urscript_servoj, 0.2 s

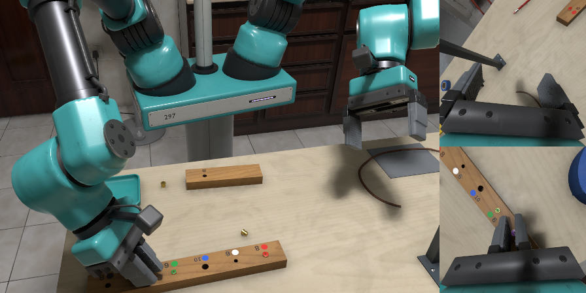R joints 10 44 84 18 36 100, 721 -329 41, 33 44 -84, 81 -59 1, 11. L joints -6 35 103 136 3 -28, 688 76 159, 69 -34 -64, -71 -45 -54, 94. Camera 1087 -343 514, -77 27 -58, 34 94 -1
servoj([0.1714, 0.7646, 1.4584, 0.3111, 0.6265, 1.7442]) # right
rq_move(225) # right
servoj([-0.0989, 0.6079, 1.7919, 2.3810, 0.0465, -0.4963]) # left
rq_move(0) # left

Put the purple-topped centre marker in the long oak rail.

rq_move(198) # right
